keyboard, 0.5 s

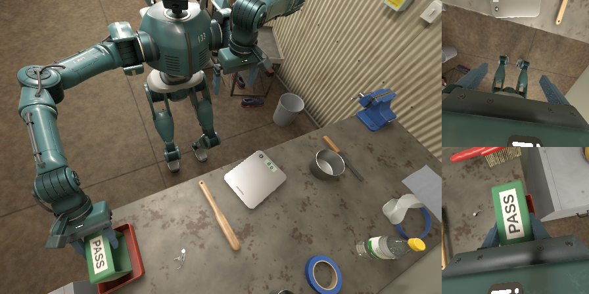R -242 611 37, 26 81 -52, -90 1 -43, 54. L 89 438 481, 0 100 0, -90 0 -43, 110. Camera 765, 10 86 50, 99 -11 0

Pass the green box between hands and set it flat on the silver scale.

R> d39 r63 w28 i2 l5 x10
